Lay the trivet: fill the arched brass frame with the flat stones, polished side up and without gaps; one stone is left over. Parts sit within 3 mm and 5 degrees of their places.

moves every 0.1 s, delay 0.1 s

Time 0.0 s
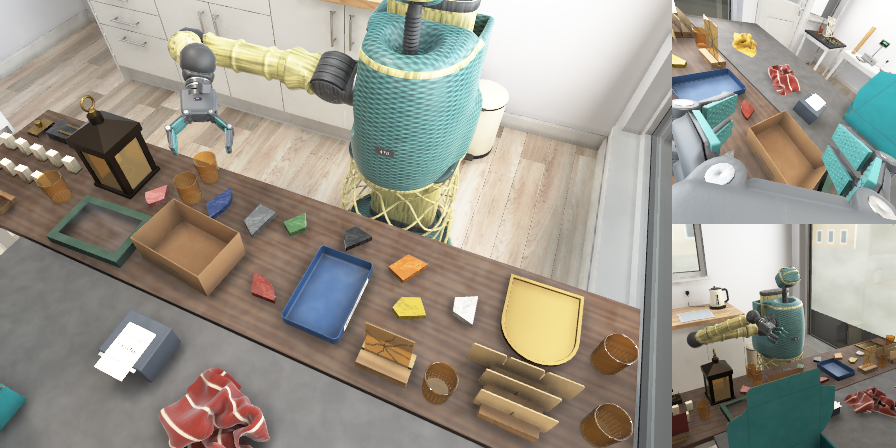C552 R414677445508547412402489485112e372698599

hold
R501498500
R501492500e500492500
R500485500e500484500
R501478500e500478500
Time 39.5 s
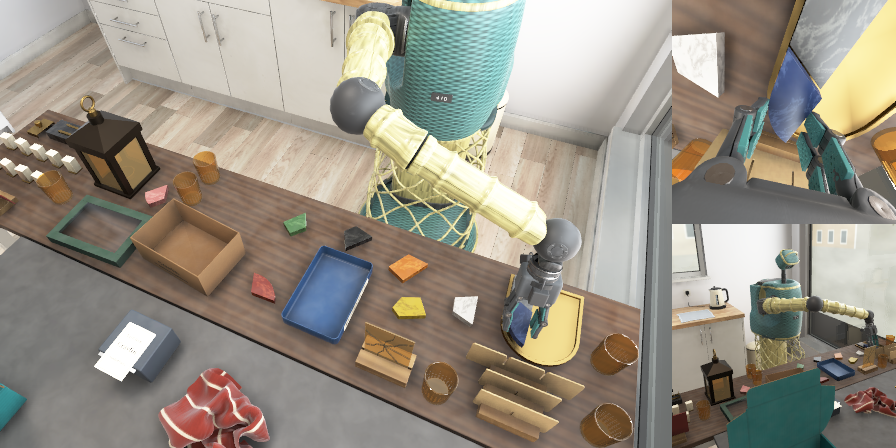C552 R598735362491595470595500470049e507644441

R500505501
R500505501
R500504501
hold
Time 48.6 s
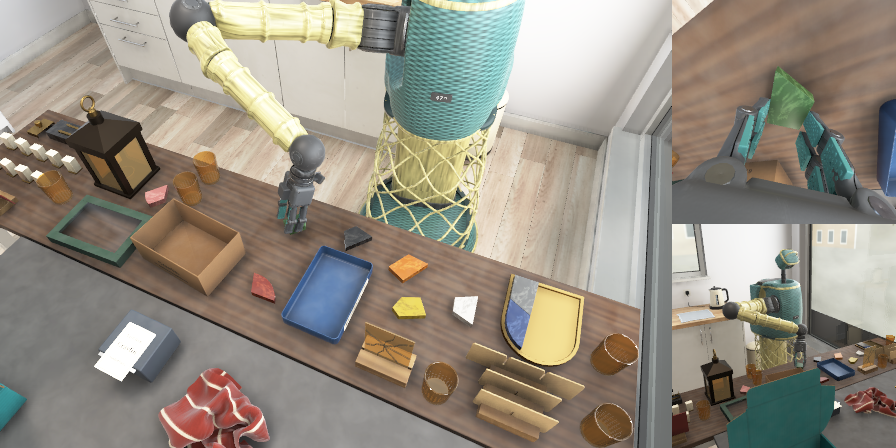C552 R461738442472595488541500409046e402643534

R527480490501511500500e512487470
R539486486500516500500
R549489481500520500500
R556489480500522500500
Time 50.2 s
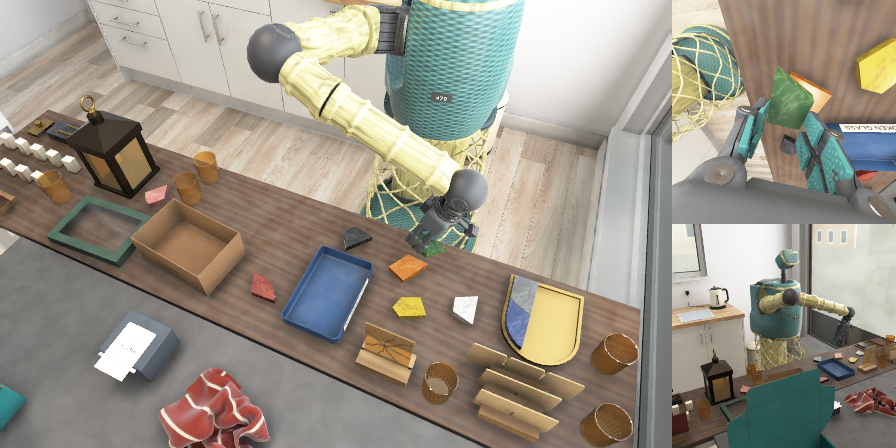C552 R551721411479595523426500433046e467626460

R557501478499524499500
R558501478499524500500
R558502478499524500500
R558504477499524499500
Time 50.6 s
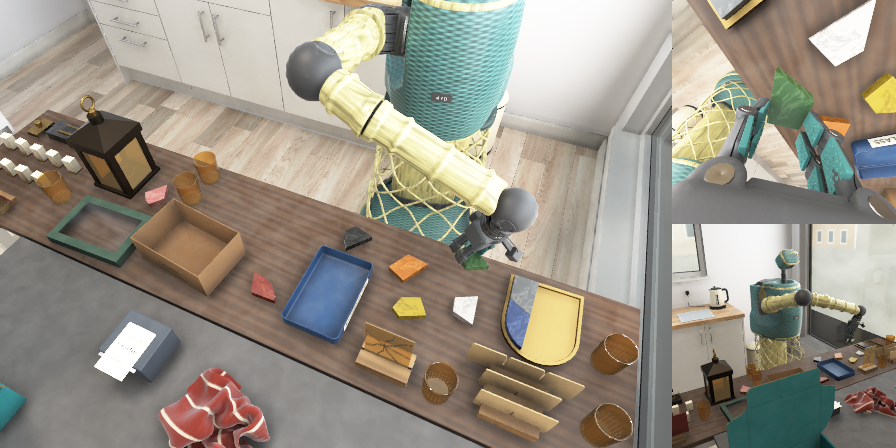C552 R577721402489595529406500465046e488630449

R557505477499524499500
R557506477499524500500
R558507477499524500500
R557507477498524500500
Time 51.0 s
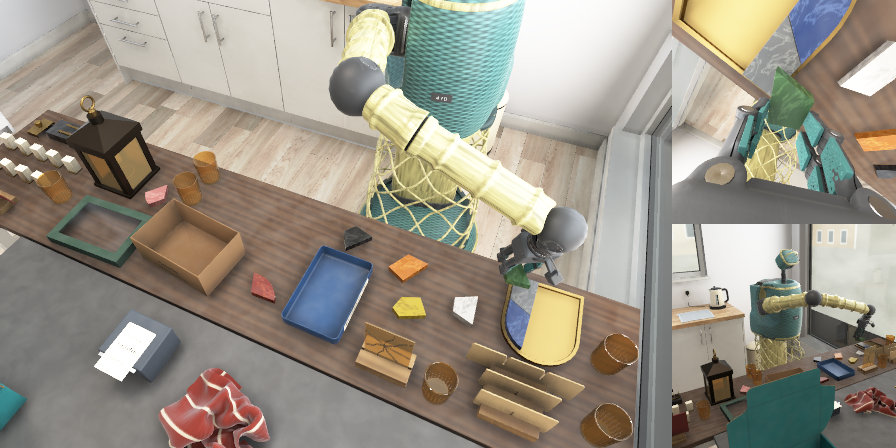C552 R603723393500595531400500501046e509635443

R552507479498522499500
R547508481499520499500
R537509484499516500500
R527510488499512500500
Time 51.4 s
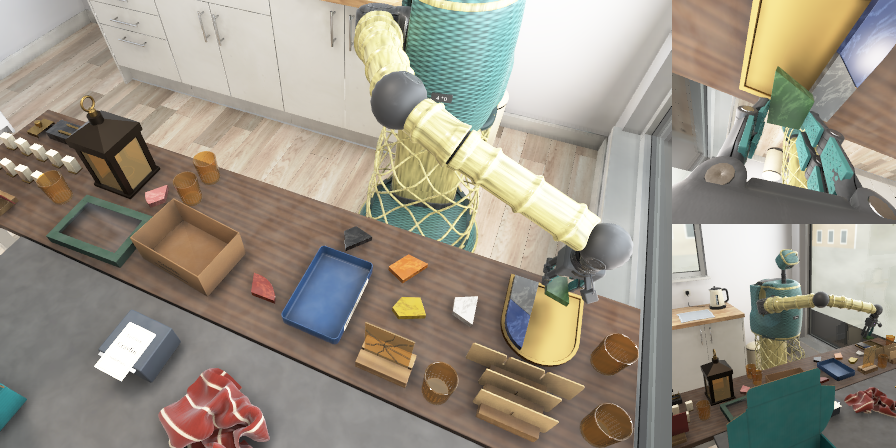C552 R628727385510595529406500534046e530642440

R515509492498508499500
R506508494498504499500
R501507496499502500500
R500506499
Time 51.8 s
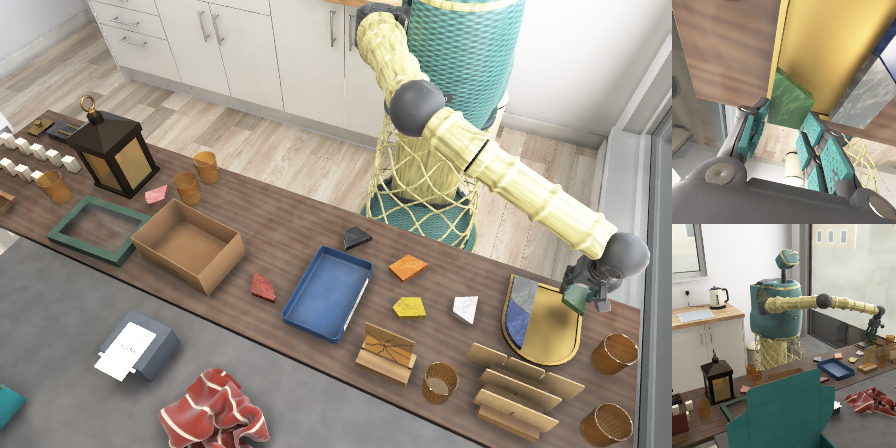C552 R637731381514595527411501546046e538646440

R499504500
R499502500
R499501500
hold
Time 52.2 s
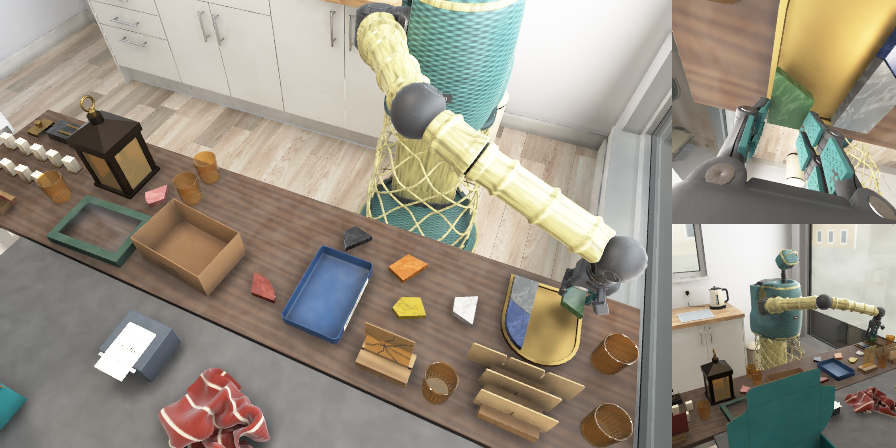C552 R637733381514595526411500546046e538647440

hold
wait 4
R499499501
hold
hold
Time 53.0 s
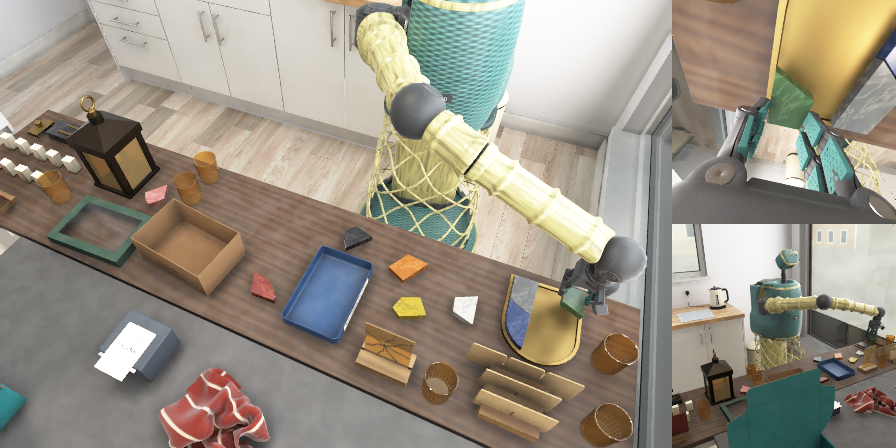C552 R636733381514595526411500546046e538647440

hold
R500501500
R500503500
R501504500
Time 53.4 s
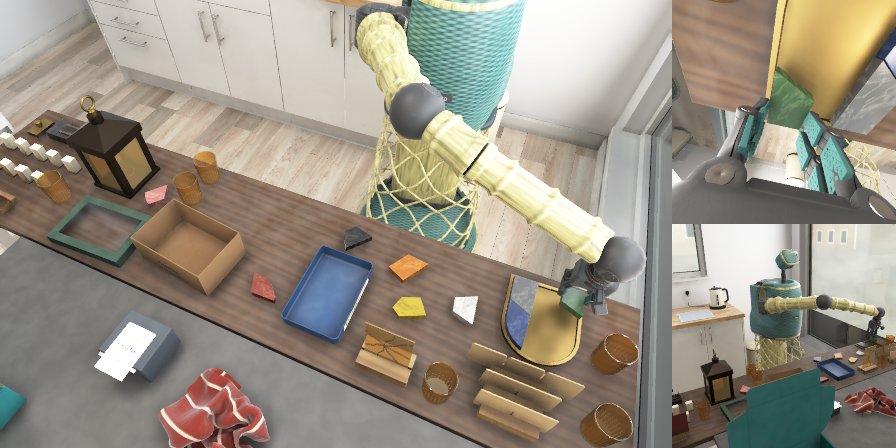C552 R636733381514595526411500546046e538647440

R501504500
R500504500
R500504500
R500504501
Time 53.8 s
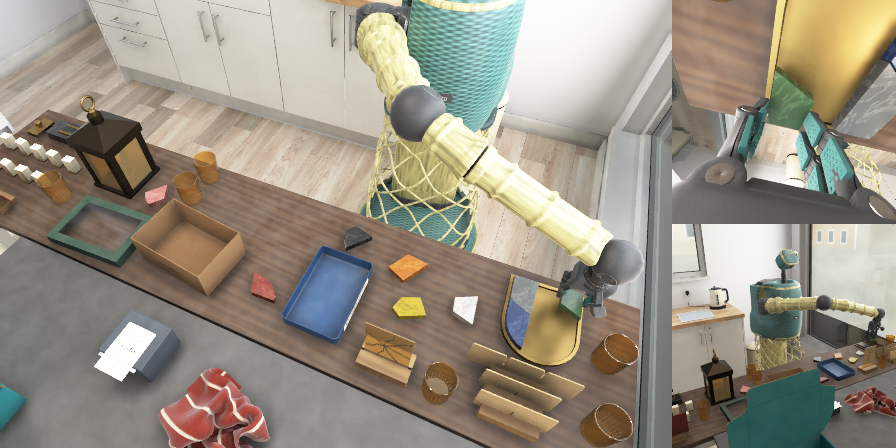C552 R636736381514595526411500546046e538648440

R500504501
R500503500
R502502501
R502502501
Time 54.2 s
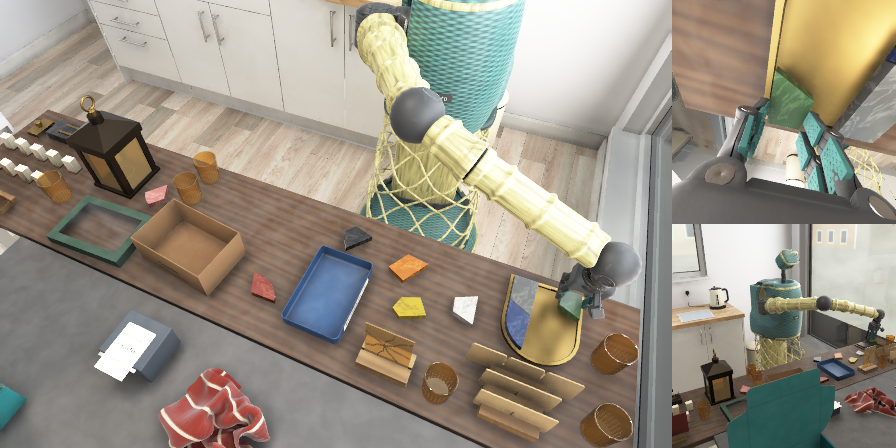C552 R637737381514595526411500546046e538650439

R501503501
R500503500
R500503500
hold
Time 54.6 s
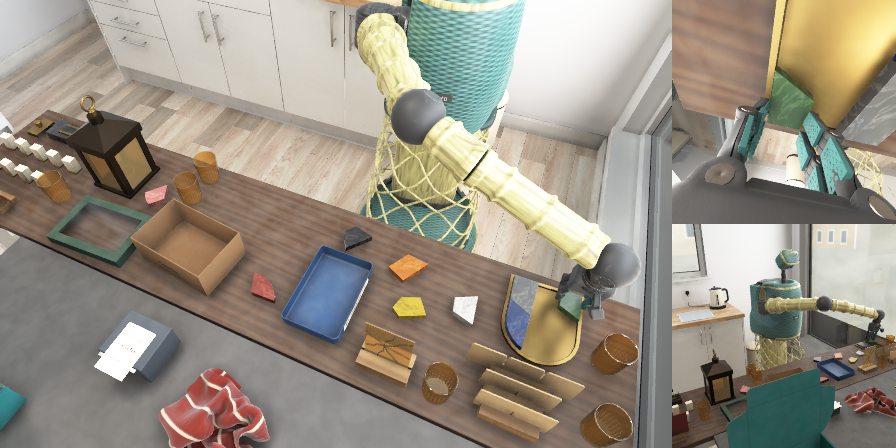C552 R637739381514595526411500546046e539650439

hold
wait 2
R500501500500499500510
R500501500500499500509
hold
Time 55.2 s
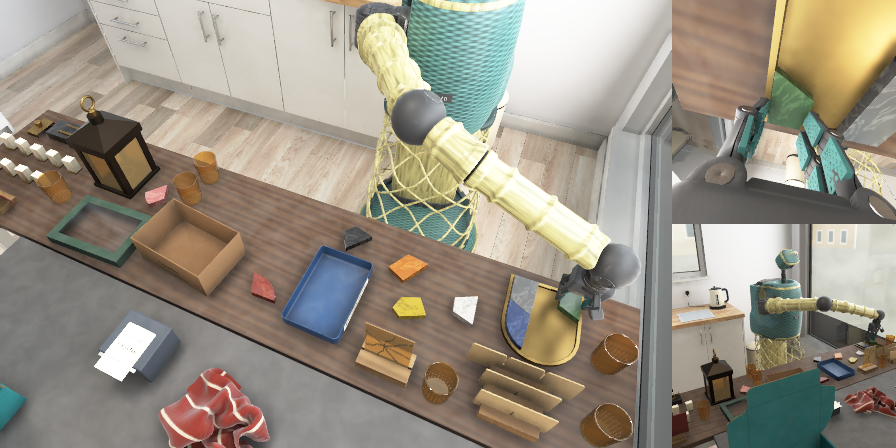C552 R637739382514595527411500546051e539651439

hold
hold
hold
R500493500
R498486501500501500521
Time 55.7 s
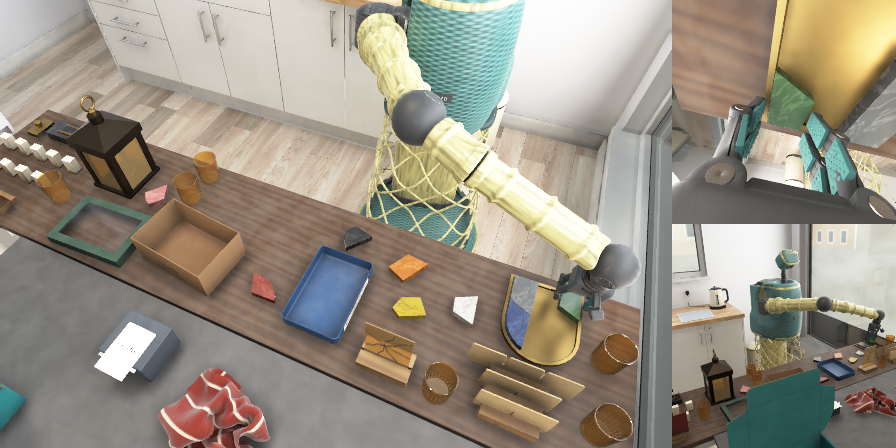C552 R637739381514595527411500545056e539651439

R493478501499501500500
R485474500498500500500
R473477499496501499500
R463484500495502499500
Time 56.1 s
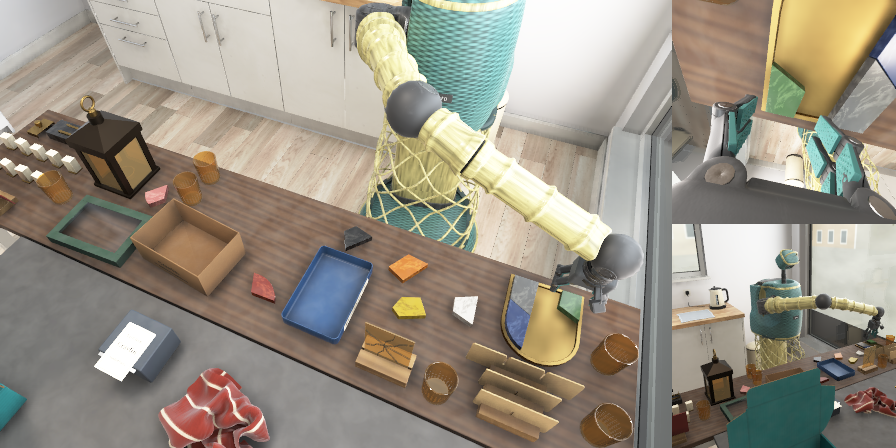C552 R634731381514596525411501546077e534644440

R459488500493502499500
R460489500490502499500
R454488500486503499500e452462517
R446485500483503499500e448457523
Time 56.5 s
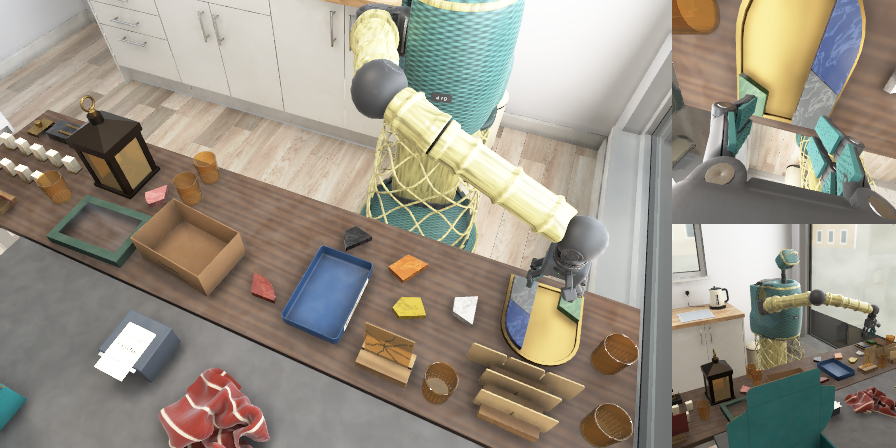C552 R617725381517598513413508548077e515633443

R441485500482504500500
R440487499483504502500
R441488499485503503500
R441488500488503504500
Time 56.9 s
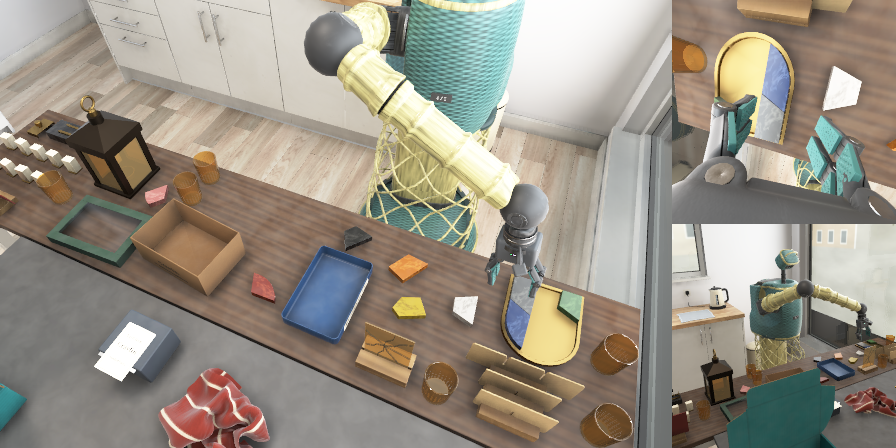C552 R591719380517597485416522549077e493614454

R440489500491504505500
R440490500494504506500
R440491500496503506500
R439491499497503505500
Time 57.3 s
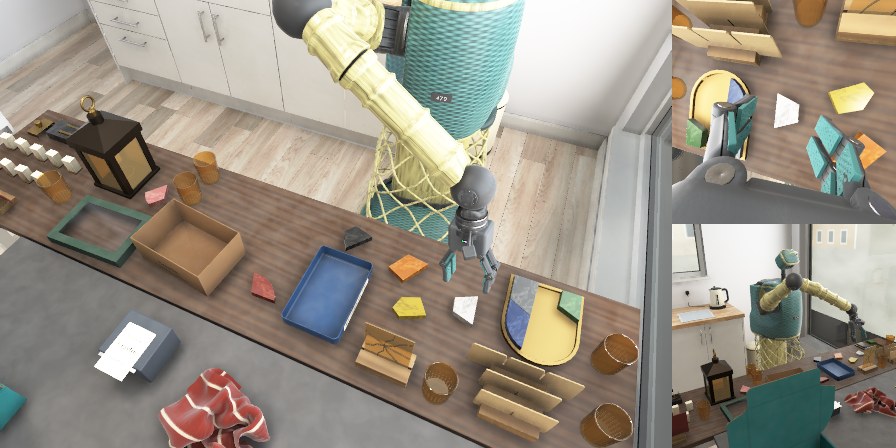C552 R565714379510595470417524550077e478602466

R439492500498503504500
R439493500499503504500
R440495500500502503500
R440495500501502502500
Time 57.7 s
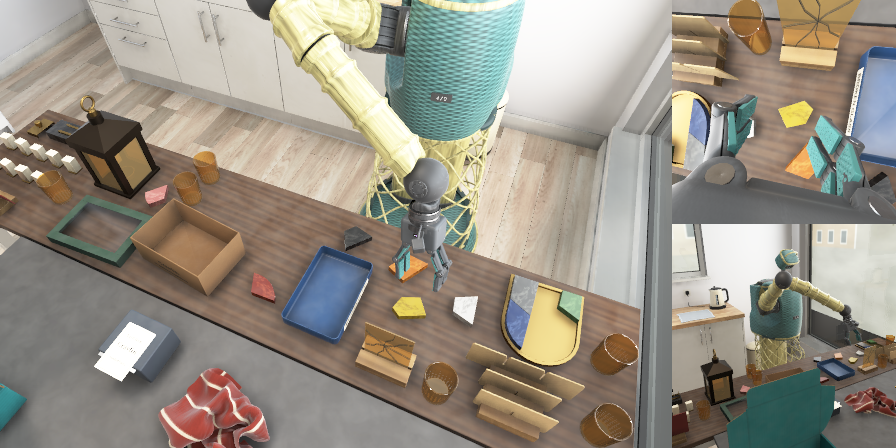C552 R537711379503594466418522552077e464599477

R439496500501503502500
R439497500501503502500
R440497500501502501500
R440498501501502501500
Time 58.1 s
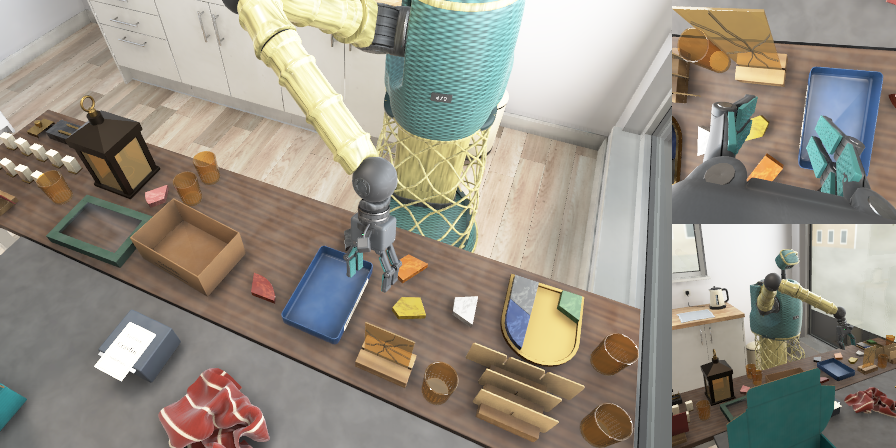C552 R510709378499594467419519556077e449602487

R439499500502503502500
R440500500502503502500
R441501500501503502500
R440502500501503503500
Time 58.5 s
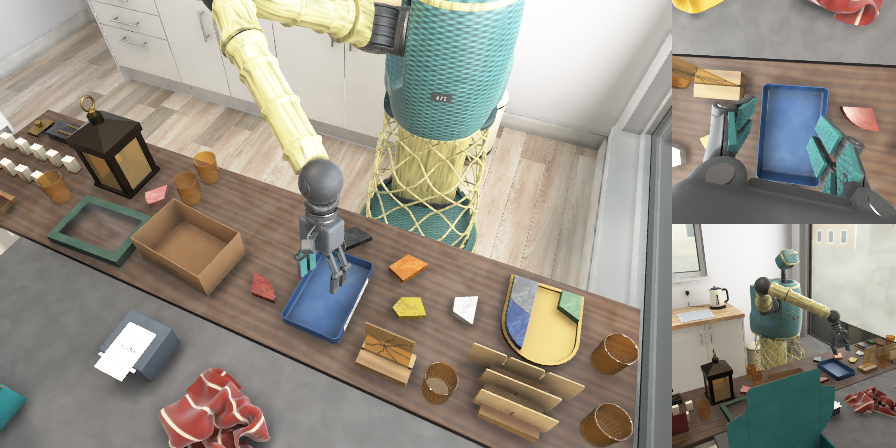C552 R483708378497595469421516559077e436607496

R439503500500503504500
R441503500499502504500
R449503500499502504500
R458503501498502504500
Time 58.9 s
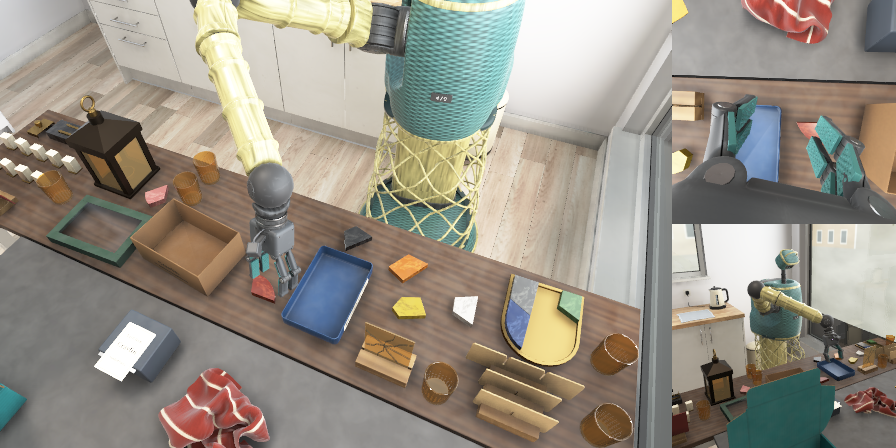C552 R456710377492595469422513562077e428612503

R471502500498502504500
R481500500
R490500500500501502500
R494501500
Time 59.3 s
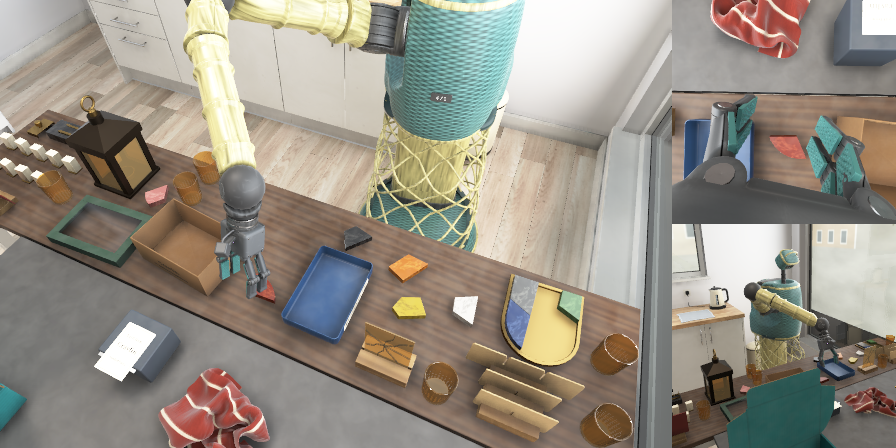C552 R441710377487594468423511563077e425614506

R497500499
R498499500
hold
hold
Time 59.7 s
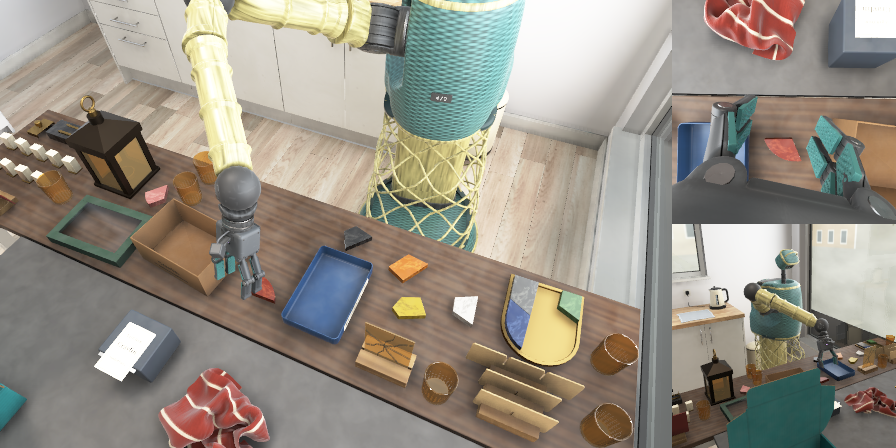C552 R439711377486594468424510564077e424614506

hold
R501500500
hold
R502500500
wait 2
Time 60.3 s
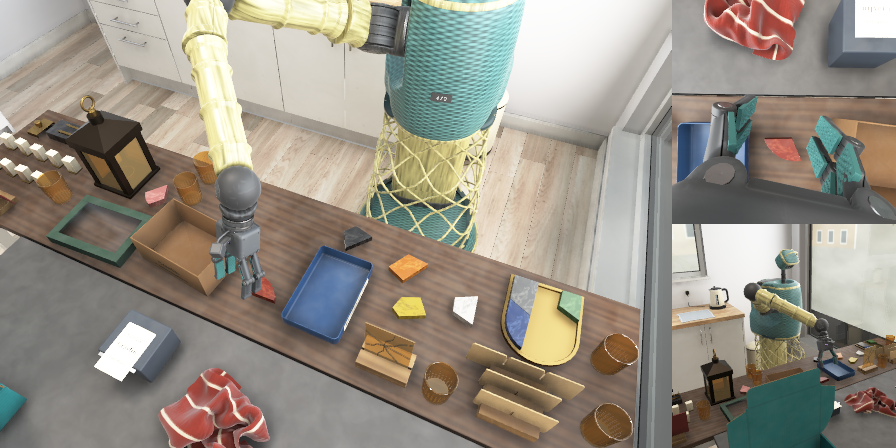C552 R439711377486594468424510564077e425614506

hold
B500500496
B500500484
B500500467
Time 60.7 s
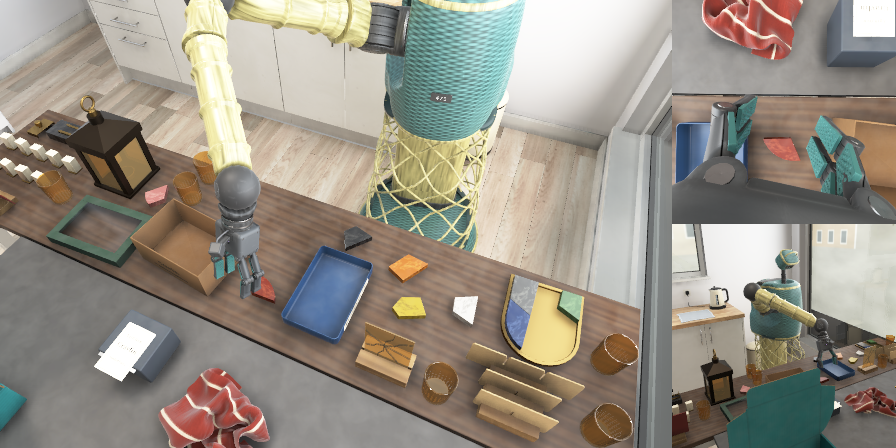C552 R437711378485594468424510565077e424614507

R498499502 B500500452
R498499503499500500500 B500500442
B500500436
R501499501 B500500436
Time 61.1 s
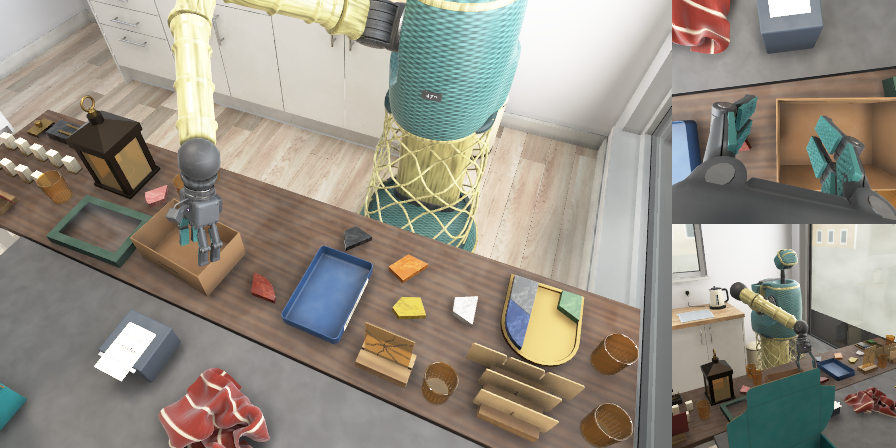C552 R409711404480593470435510575077e417614529

B500500441
B500500449
B500500462
R501499498 B500500480
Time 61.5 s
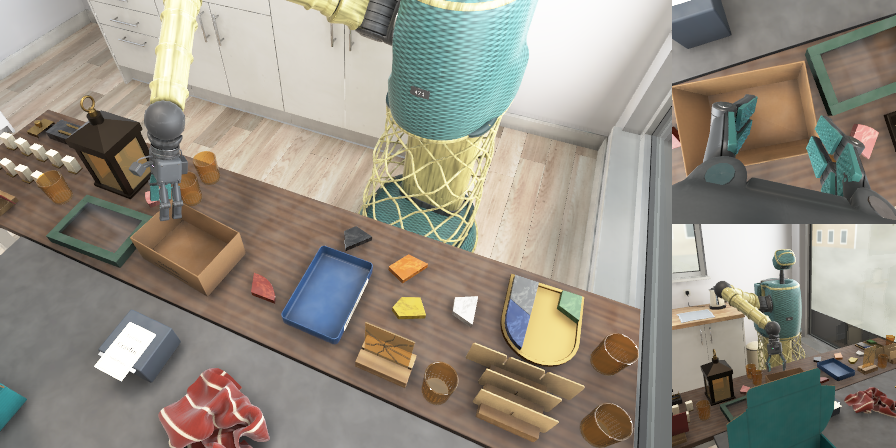C552 R383711436476593474449511585077e412614560

R502500497
R503500496
hold
hold
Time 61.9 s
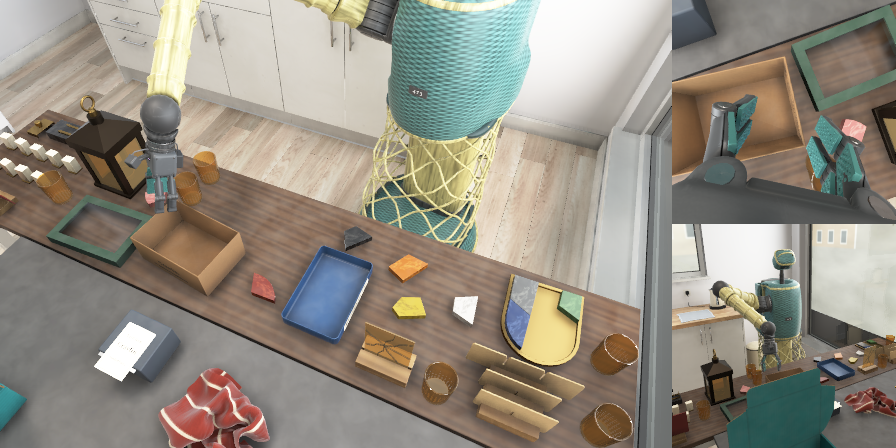C552 R381711439475593474451510586077e412614566

hold
hold
R498495503
R495491508
